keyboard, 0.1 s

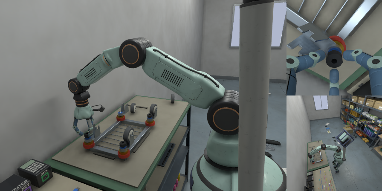R -308 495 855, 0 100 -1, -30 0 -95, 36, tips 0 -26 146, 22 13 147, -22 13 147. Base. Camera 607, -2 34 94, 100 4 0

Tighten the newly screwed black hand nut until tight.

> q13 x1
